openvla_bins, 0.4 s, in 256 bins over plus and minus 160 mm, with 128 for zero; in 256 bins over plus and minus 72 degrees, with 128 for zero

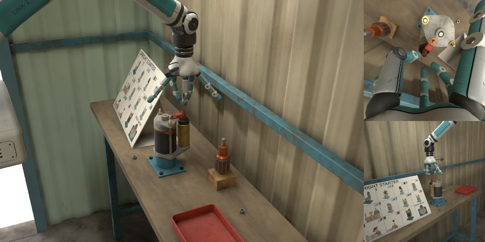R 6 -76 1269, 0 89 45, -10 -45 89, 32, tips 0 -27 147, 113 -36 129, 13 18 147, -13 18 147, -112 -36 130. Camera 757, 0 -89 -45

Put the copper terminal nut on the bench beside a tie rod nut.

128 150 139 128 128 128 44 128 127 128 128 128 128 127 128 128 128 128 128 129 128 128
